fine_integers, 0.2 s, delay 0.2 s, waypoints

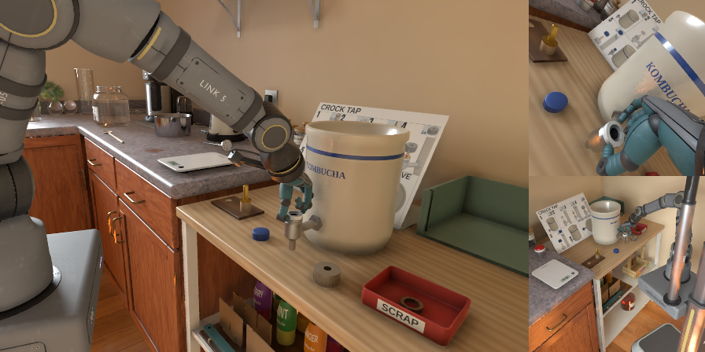R 533 18 942, 1 0 -100, 89 47 1, 27, tips 13 12 91, 13 66 92, 5 36 60. Base. Camera 257 -519 1203, 35 89 -28, 93 -35 3
53314,1833,94209,16195,26805,71,2664,1307,1173,9073,1318,6580,9178,520,3613,6003,0,0,0

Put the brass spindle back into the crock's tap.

52379,2188,97209,16220,26844,-49,2664,1174,1079,9065,1317,6563,9131,520,3619,6139,-8,4,7
